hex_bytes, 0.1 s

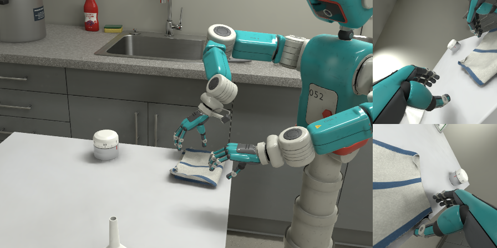R 33 505 926, 3 100 -5, -97 2 -25, 56, tips 10 -2 82, 14 64 83, 3 64 83, -8 64 81, -18 65 70. L 92 454 731, -49 87 11, 84 50 -20, 30, tips 10 -11 82, 14 -50 83, 3 -51 82, -8 -51 80, -18 -53 72. Camera 1452, 2 43 90, 100 -4 0

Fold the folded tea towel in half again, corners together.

8038068097F27F68001DF800800800800800800800800800800800800800800800800800800800800800872800800800800800800800800800800800800800800800
